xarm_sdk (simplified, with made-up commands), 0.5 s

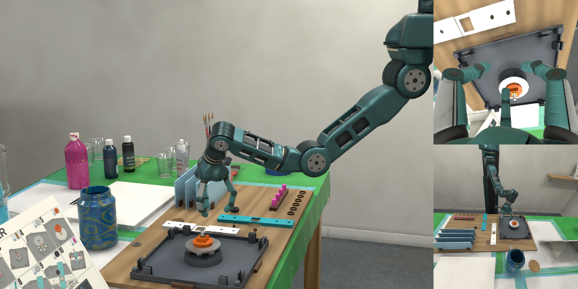R 592 196 139, 0 0 -100, -75 66 0, 64, tips 0 -40 152, 35 20 152, -35 20 152. Base. Camera 5 1700 753, 34 -90 -25, -94 -35 -3
arm.set_servo_cartesian([591.9, 195.5, 138.8, -180.0, 0.2, -131.2])
arm.set_gripper_position(365)
arm.move_thumb(0.0, -39.9, 152.2)
arm.move_index(34.7, 20.0, 152.0)
arm.move_middle(-34.8, 20.1, 152.0)
base.move(0.0, 0.0, 0.0)

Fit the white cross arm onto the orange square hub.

arm.set_servo_cartesian([595.6, 120.3, 109.2, -179.8, -0.1, -169.7])
arm.set_gripper_position(366)
arm.move_index(34.9, 19.9, 151.9)
arm.move_middle(-35.1, 20.0, 152.0)
